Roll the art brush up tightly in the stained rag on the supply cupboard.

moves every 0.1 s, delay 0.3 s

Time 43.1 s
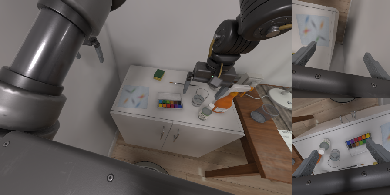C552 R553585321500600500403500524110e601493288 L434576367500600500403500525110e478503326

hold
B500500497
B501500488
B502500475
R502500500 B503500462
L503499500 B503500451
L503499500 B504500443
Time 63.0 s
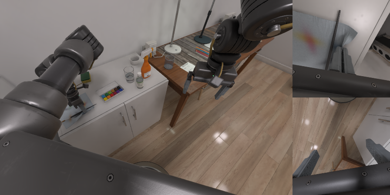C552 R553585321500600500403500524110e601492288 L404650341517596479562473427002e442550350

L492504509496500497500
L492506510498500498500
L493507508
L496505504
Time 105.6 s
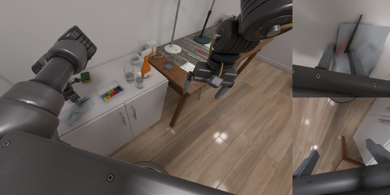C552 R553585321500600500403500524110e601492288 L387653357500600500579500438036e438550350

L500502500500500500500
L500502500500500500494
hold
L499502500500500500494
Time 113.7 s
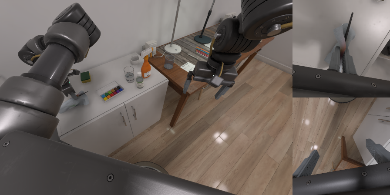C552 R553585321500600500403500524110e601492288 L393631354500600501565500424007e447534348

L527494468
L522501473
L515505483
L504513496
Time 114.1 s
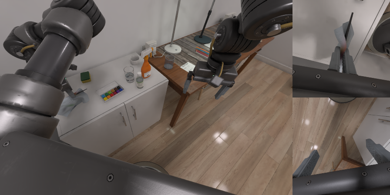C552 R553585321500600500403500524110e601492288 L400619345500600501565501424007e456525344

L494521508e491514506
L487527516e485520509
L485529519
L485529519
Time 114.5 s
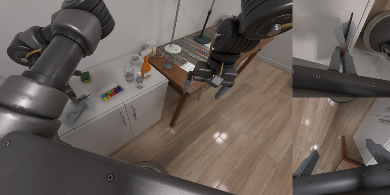C552 R553585321500600500403500524110e601492288 L407621338500600501564500424007e461526344

L485528518
L486528518
L486527517
L486526516
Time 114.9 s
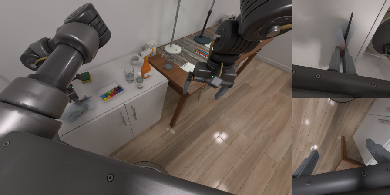C552 R553585321500600500403500524110e601493288 L401635346501600500564500424007e453539348

L486525516
L486521517
L486515517
L487510515
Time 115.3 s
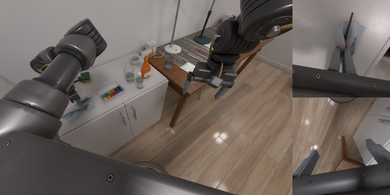C552 R553585321500600500403500524110e601493288 L395646353501600500565500424007e446548349

L490506511
L495503506
hold
L500500500
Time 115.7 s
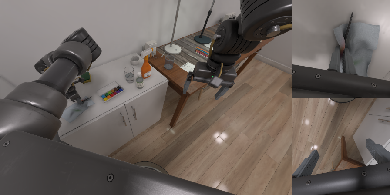C552 R553585321500600500403500524110e601493288 L390652359501600500565500424007e441552350

hold
hold
L500500500500500500515
hold
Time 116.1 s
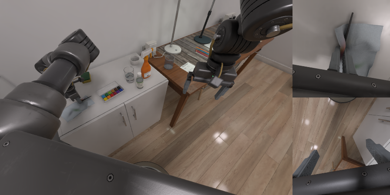C552 R553585321500600500403500524110e601493288 L388653360500600500565500424007e439553350

hold
hold
L500497500
L500491500
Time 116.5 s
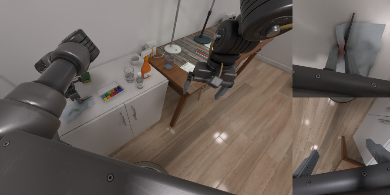C552 R553585321500600500403500524110e601493288 L388653360500600500565500424022e439553350

L500484499
L501479498e503481500
L504481493500499500500
L509489487500496500500
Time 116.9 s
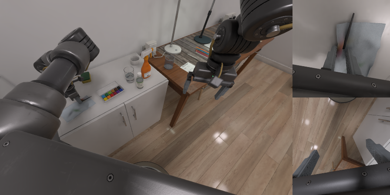C552 R553585321500600500403500524110e601493288 L388651360500600500565500424022e440552350

L514497480499494500500
L520501473500492500500
L520503471500491500500
L515505477500493500500
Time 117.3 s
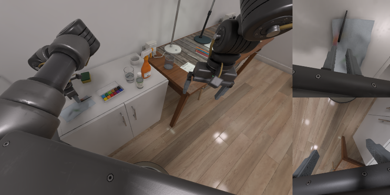C552 R553585321500600500403500524110e601492288 L391644357500600500567500426022e442545350

L509507485499495500500
L505510492
L502509497
L501505499
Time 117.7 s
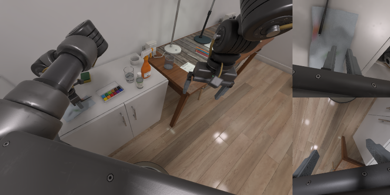C552 R553585321500600500403500524110e601492288 L398646346500600501575500434022e450546349

hold
hold
hold
L501503499500502500500
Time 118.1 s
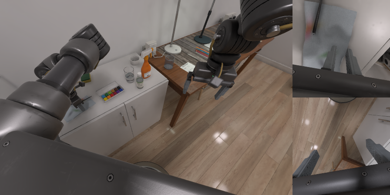C552 R553585321500600500403500524110e601492288 L399649345500600500576500435022e451548349

L502507498501504500500
L503509498501504500500
L502510498500503500500
L501510499
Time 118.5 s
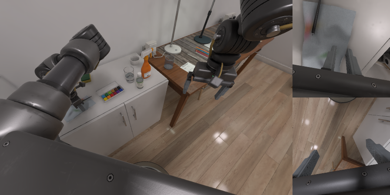C552 R553585321500600500403500524110e601492288 L399650345500600500574500433022e451549349

L500509500
L500505500
L500503499500500500494
hold
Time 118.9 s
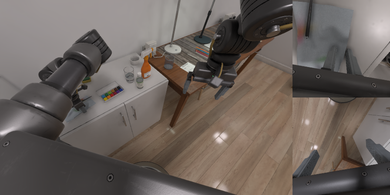C552 R553585321500600500403500524110e601493288 L400654344500600500572500431022e451553349

L500503500
L500503500500500499494
hold
L501503499499500499496
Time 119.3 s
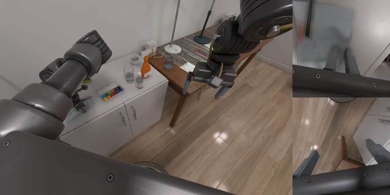C552 R553585321500600500403500524110e601493288 L399654344499600501572501431016e451553349

hold
L501503499500500500497
hold
L501503499499500499497
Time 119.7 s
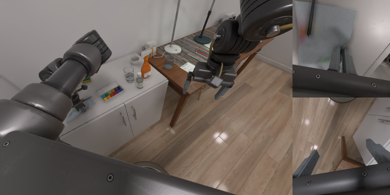C552 R553585321500600500403500524110e601493289 L399654344500600501572500430007e451553349

L500503500499500499500
hold
L500503499500501500504
L501501496500503500500
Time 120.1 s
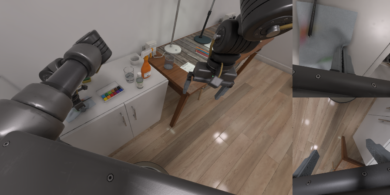C552 R553585321500600500403500524110e601493289 L399654344500600501572500430002e451553349

L501499493500505500500
L500498491500508500500
L500498490500510500500
L500500490500510500500
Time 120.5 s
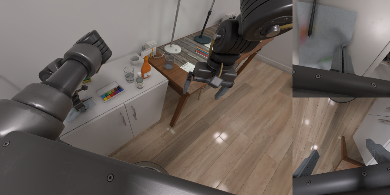C552 R553585321500600500403500524110e601492288 L400654343500600501570501428002e452553349

L500501491499508500500
L499501495500505500500
hold
L500500500
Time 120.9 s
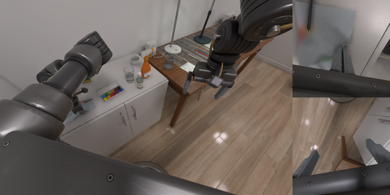C552 R553585321500600500403500524110e601492288 L400653339500600501560501420002e452554349

hold
hold
L500500500500500500520
hold
hold
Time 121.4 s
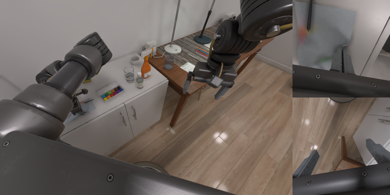C552 R553585321500600500403500524110e601492288 L400654339500600501557501418002e452555349

hold
hold
hold
L500497500
L500492500
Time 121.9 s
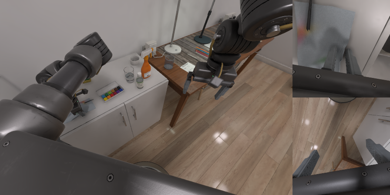C552 R553585321500600500403500524110e601492288 L400654339500600501557501418022e452555349

L499486501500500500510
L498480503e498480500
L495481510499501500500
L489489520
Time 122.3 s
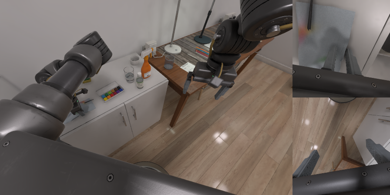C552 R553585321500600500403500524110e601492288 L400652339500600501557501418022e452553348

L483497529500502500500
L481499533
L484500528500502500500
L489500519
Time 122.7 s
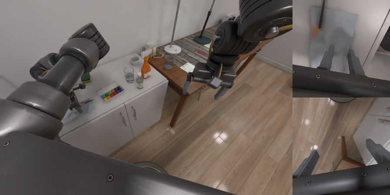C552 R553586321500600500403500524110e601493289 L396646345500600500557500418032e448548349

L494499510
L498499504
hold
hold
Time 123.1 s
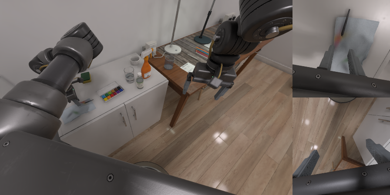C552 R553586321500600500403500524110e601493288 L391646354500600500555500416032e444548349

L500505501500499500500
L500509502501497500500
L499513502501497500500
L499515501500498500500
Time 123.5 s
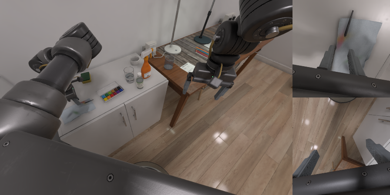C552 R553586321500600500403500524110e601493289 L390646355500600500555500416032e443548349

L500516500
L500513500
hold
L501502500
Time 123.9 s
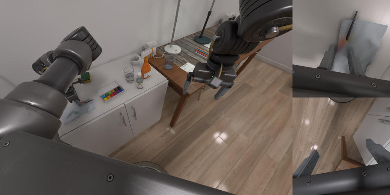C552 R553586321500600500403500524110e601493289 L390651356500600500557500418032e442551350

L501502500500500500494
hold
hold
L500501500500500500494
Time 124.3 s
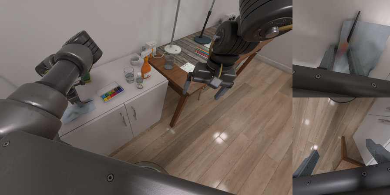C552 R553586321500600500403500524110e601493289 L390654356500600501558500418032e442554350

hold
L499501500500500500494
hold
L500501500500500500495
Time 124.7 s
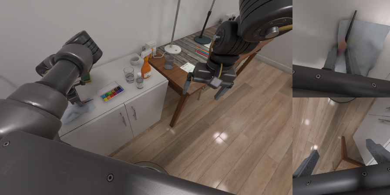C552 R553586321500600500403500524110e601493289 L390654356500600500558500418020e442554350

L500501500
L500502500500500500497
hold
hold
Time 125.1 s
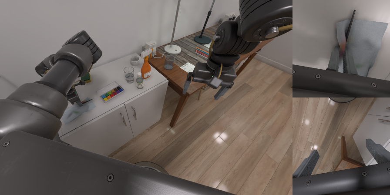C552 R553586321500600500403500524110e601493289 L390654356501600500558500418010e442554350

L500501501
L498496502502500501497
L496489503503499503500
L493478506505498505500
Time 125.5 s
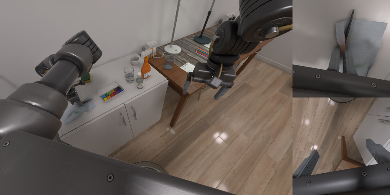C552 R553586321500600500403500524110e601493289 L390654356501600500558500418009e442554350

L490469509508498506500
L487467512508498506500e507477499
L484470514508498506500e502479499
L478471520508498507500e499479498
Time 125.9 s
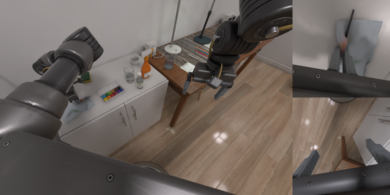C552 R553586321500600500403500524110e601493288 L387646358495600508559509420008e445548349

L474470525509497507500e496481498
L475472525508497506500
L480476521507498505500
L490490511504499503500
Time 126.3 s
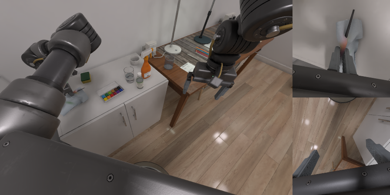C552 R553585321500600500403500524110e601492288 L380634365486597518560523423008e445540349

L500501501
L511515491498500499500
L518523483496500497500
L519525482495500496500
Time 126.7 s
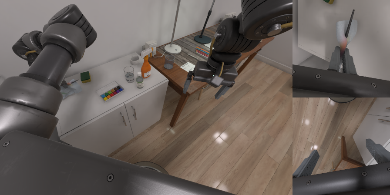C552 R553585321500600500403500524110e601492288 L374627372480595525561532427008e444537349

L516522485495500496500
L515523486494500495500
L517524486492500493500
L517526486491500492500
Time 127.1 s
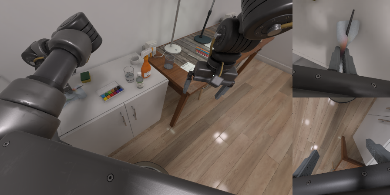C552 R553585321500600500403500524110e601492288 L381637365485597519562524425008e446542349

L517526486491500492500
L516520487493500494500
L516513489495500496500
L519508488497500497500
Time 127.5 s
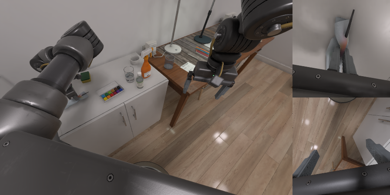C552 R553585321500600500403500524110e601492288 L388647359495600507564509423008e445548349

L522506486498500498500e513500500
L519504488
L514503491499500499500
L507502494
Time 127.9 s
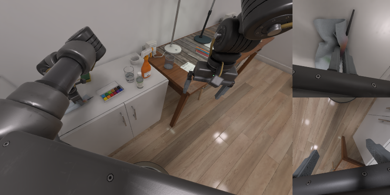C552 R553585321500600500403500524110e601492288 L395651355499600502564502423008e446551349

L503502498
hold
L500501500
hold
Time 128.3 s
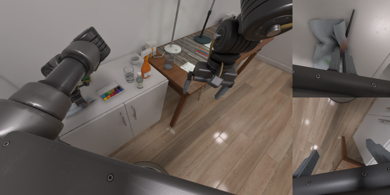C552 R553585321500600500403500524110e601492288 L399653352500600501564501423008e451551349

L499501499
L497501498
L495500496
L494500495
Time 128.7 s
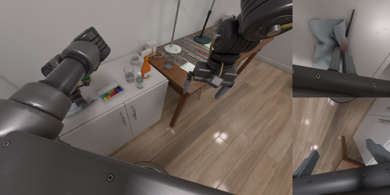C552 R553585321500600500403500524110e601492288 L399653352500600501564500423008e451551349

L494501496500500500520
hold
L499500499
hold
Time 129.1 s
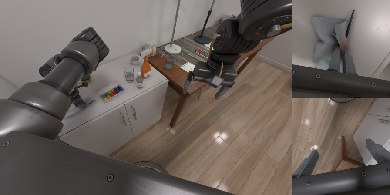C552 R553585321500600500403500524110e601492288 L398652350500600501564500423008e449551349

hold
hold
L500498500
L500493501
L499487501500500500494
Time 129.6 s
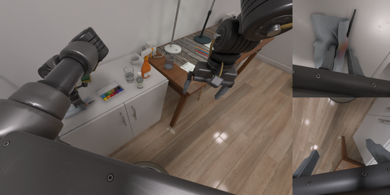C552 R553585321500600500403500524110e601492288 L397653350500600501564500423028e449551349

L496480501
L490481501
L480489504
L471498506
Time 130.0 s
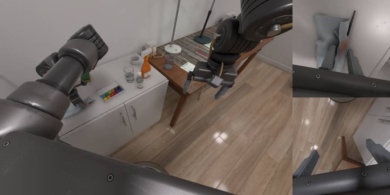C552 R553585321500600500403500524110e601492288 L397649350500600501564500423028e449549349

L466503507
L470505506
L482507504
L493507501
